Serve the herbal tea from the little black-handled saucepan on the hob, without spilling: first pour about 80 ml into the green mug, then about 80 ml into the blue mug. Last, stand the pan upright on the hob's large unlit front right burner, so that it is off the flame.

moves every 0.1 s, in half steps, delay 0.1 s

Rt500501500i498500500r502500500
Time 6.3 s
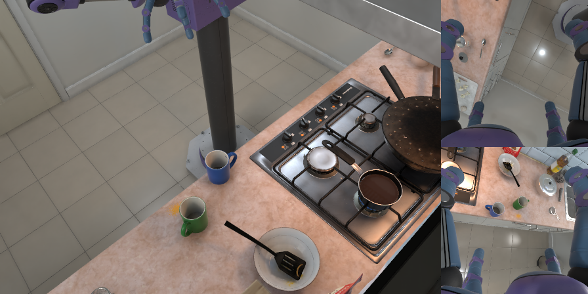C552 R466650463527566430404513476195t500390679i609500679m500609679r391500679 L594667609513595473406503467196t500610679i610500679m500390679r390500679

Rt500504501i493500502r507500502
Rt500522507i486500504r514500504
Rt500522507i486500504r514500504
Rt500522506i486500504r514500504
Rt500525503i486500503r514500503
Rt500529500i486500502r514500502
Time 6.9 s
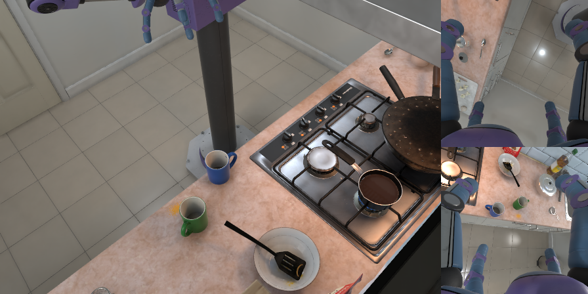C552 R466650463527566430404513476174t500416686i593500684m500609679r407500684 L594667609513595473406503467196t500610679i610500679m500390679r390500679

Rt500529498i485500502r515500502
Rt500528495i485500501r515500501
Rt500527493i485500501r515500501
Rt500527491i486500500r514500500
Rt500525489i486500500r514500500
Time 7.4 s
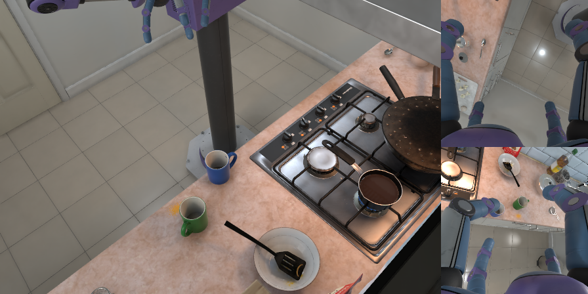C552 R466650463527566430404513476128t500462681i570500686m500609679r430500686 L594667609513595473406503467196t500610679i610500679m500390679r390500679

Rt500524487i489500499r511500499
Rt500520489i491500499r509500499
R503500498t500516491i494500498r506500498
R520502487504496495500t500514493i495500499r505500499
R538502474508492487500t500513492i496500498r504500498
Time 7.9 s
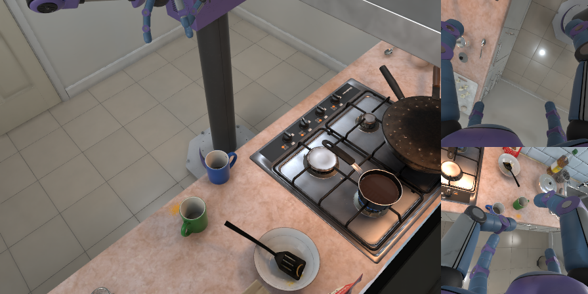C552 R466650463527566430404513476096t500493666i556500685m500609679r444500685 L594667609513595473406503467196t500610679i610500679m500390679r390500679

R562504456513488479500t500513492i496500498r504500498
R575506447514486474500t500513491
R583506444514484471500t500514486i496500498r504500498
R585508440516482470500t500515483i496500498r504500498
R584510439517484467500t500514485i496500498r504500498
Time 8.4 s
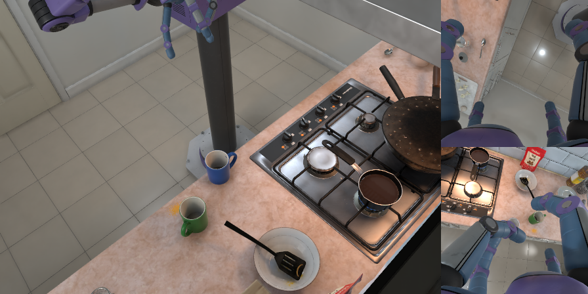C552 R484651451548566442412536468073t500517649i550500682m500609679r450500682 L594667609513595473406503467196t500610679i610500679m500390679r390500679

R585510443515484466500t500513484i496500498r504500498
R582512443514486467500t500509486i497500498r503500498
R579512442514486467500
R579512445513488465500t500503493
R579514445514490464500t500502494
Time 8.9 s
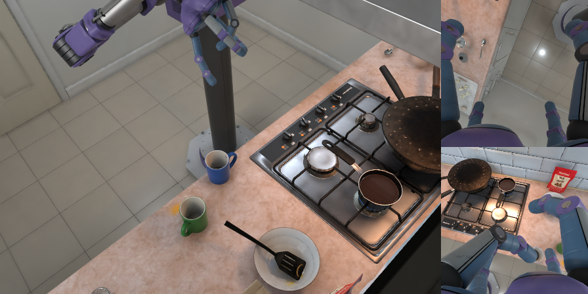C552 R506654436573555460432564464057t500533628i545500679m500609679r455500679 L594667609513595473406503467196t500610679i610500679m500390679r390500679

R574516445514492464500t500501495
R573514447513494462500
R569514449513496462500
R568514450514496464500
R566516451514498464500
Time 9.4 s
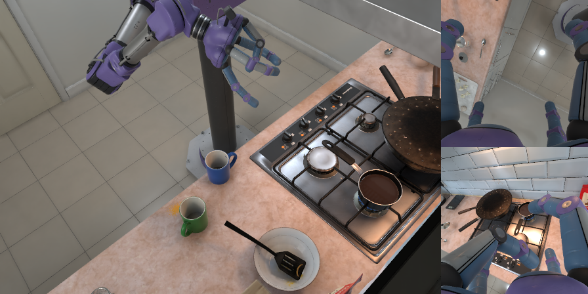C552 R525658423590534471458586471055t500534622i545500679m500609679r455500679 L594667609513595473406503467196t500610679i610500679m500390679r390500679

R563516453514500464500
R560514457514502464500
R559514458514502464500
R556516462516504463500
R553516464517506464500
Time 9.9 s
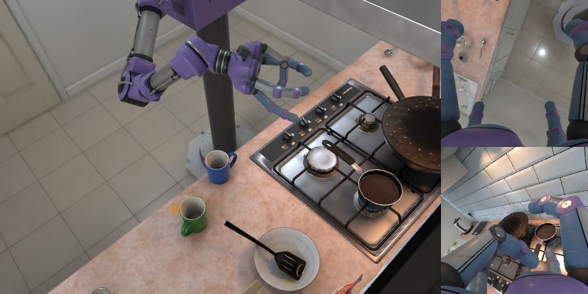C552 R541660411596508475488598483056t500534622i545500679m500609679r455500679 L594667609513595473406503467196t500610679i610500679m500390679r390500679

R551516468517506464500
R548514470517506464500
R543514474518508466500
R539514476518510466500
R535514477518510466500t500500501
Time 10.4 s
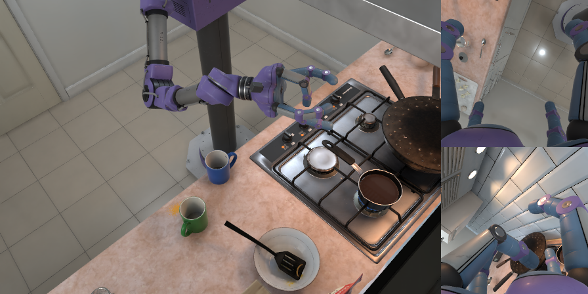C552 R553663403593483469518598499055t500534622i545500679m500609679r455500679 L594667609513595473406503467196t500610679i610500679m500390679r390500679

R530516477521510467500
R524514479521510467500t500500499
R520516479520512469500t500500499
R515516480520512469500
R512516482520512469500
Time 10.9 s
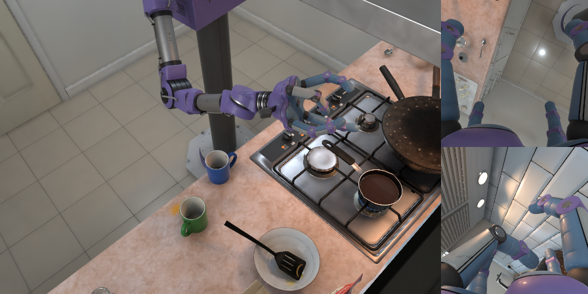C552 R560666397582464456546588513055t500534622i545500679m500609679r455500679 L594667609513595473406503467196t500610679i610500679m500390679r390500679

R508516483520512469500
R502518482522514468500t500500501
R499518481523514470500
R498518482523514470500t500500499
R496516483522514471500t500500499
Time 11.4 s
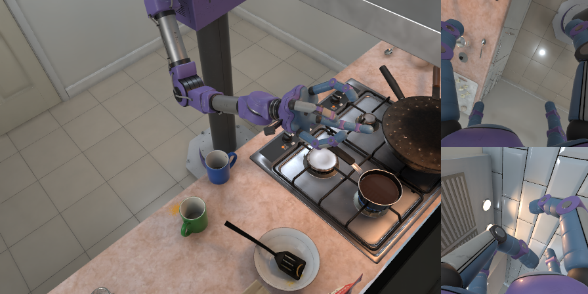C552 R560670392565454440569568523055t500534623i545500679m500609679r455500679 L594667609513595473406503467196t500610679i610500679m500390679r390500679

R496516486520512472500
R498510489513508484500
R499504496
Rt500500501
hold
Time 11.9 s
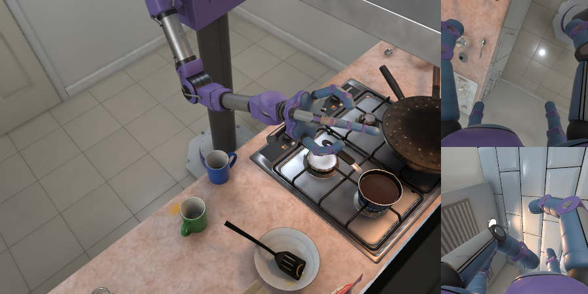C552 R559673389554452431580554525055t500534622i545500679m500609679r455500679 L594667609513595473406503467196t500610679i610500679m500390679r390500679

hold
R498504497504504492500
R493512490514508481500t500500499
R494518487521512474500
R491520487523514470500
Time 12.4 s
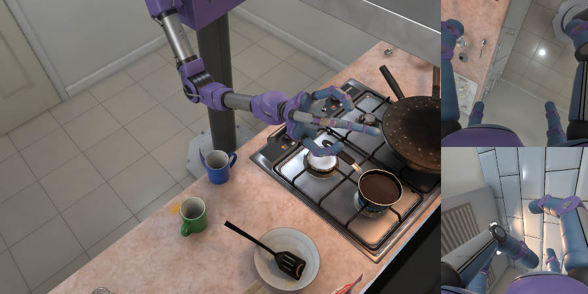C552 R558674387547452426585546525055t500534622i545500679m500609679r455500679 L594667609513595473406503467196t500610679i610500679m500390679r390500679

R492520488523514470500t500500501
R492520488524512472500
R495520489524512472500
R496520491524514472500t500500499
R497520492524514472500t500500499
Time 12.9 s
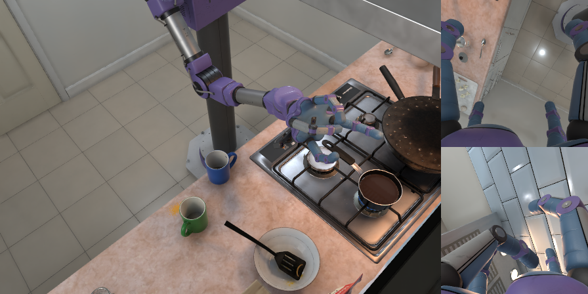C552 R555680384527459413596517522055t500535622i545500679m500609679r455500679 L594667609513595473406503467196t500610679i610500679m500390679r390500679

R497522495527512472500
R498522497527512472500
R501522497528512474500t500500501
R503522498528512474500
R504522499528510474500
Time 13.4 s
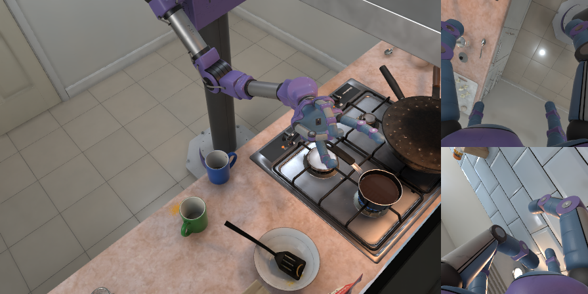C552 R554686382509476403599489512055t500535622i545500679m500609679r455500679 L594667609513595473406503467196t500610679i610500679m500390679r390500679

R508524502528510474500
R509524503529510476500t500500499
R511524505530510477500
R512526507530508477500
R514524507532506476500t500500501
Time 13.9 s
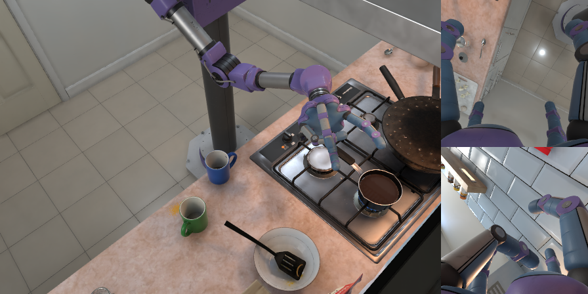C552 R556693383498501400594466498055t500535621i545500679m500609679r455500679 L594667609513595473406503467196t500610679i610500679m500390679r390500679

R517524510532506476500
R519524511533506478500
R522526514533504478500t500500499
R522526514534504479500
R522526519534502479500
